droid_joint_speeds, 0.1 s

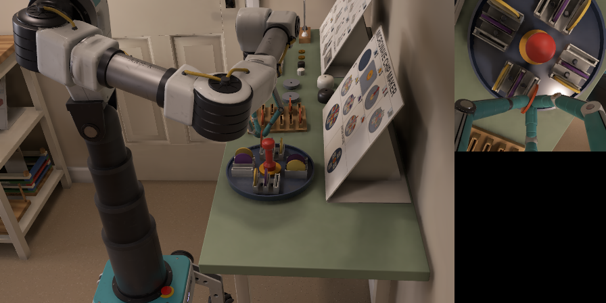R joints 76 25 -85 104 -103 92 82, 418 17 944, 0 0 -100, -100 8 0, 2, tips 0 -8 200, 5 5 199, -5 5 199. Torso joints 430. Base. Camera 498 -1119 1680, -12 81 -57, 99 9 -9

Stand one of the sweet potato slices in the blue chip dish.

[-0.07, 0.00, -0.04, -0.03, -0.08, -0.06, 0.01, 1.00, 0.000, 0.000, 0.000, 0.000, 0.000, 0.000, 0.000, 0.000, 0.000, 0.000, 0.000, 0.000, 0.00]
